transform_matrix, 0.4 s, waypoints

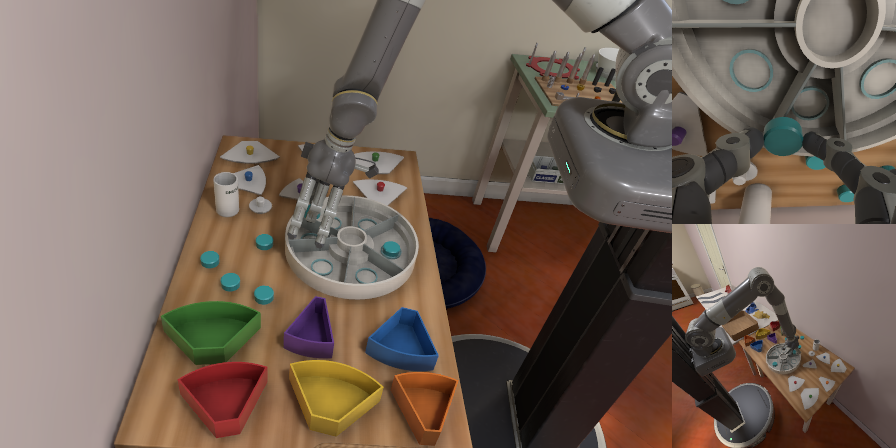R 595 -76 83, 23 2 -97, -1 100 2, 36, tips 0 -32 176, 30 113 166, 0 28 178, -30 113 166. Camera 493 829 812, 4 -76 -65, -99 -13 9
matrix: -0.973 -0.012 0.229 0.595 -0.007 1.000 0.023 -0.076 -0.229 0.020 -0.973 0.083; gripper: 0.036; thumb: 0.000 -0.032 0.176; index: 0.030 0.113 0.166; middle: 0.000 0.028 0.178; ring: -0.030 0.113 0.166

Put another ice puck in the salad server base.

matrix: -0.973 -0.060 0.224 0.558 -0.054 0.998 0.035 0.020 -0.225 0.022 -0.974 0.083; gripper: 0.021; thumb: 0.000 -0.030 0.175; middle: 0.000 0.023 0.177
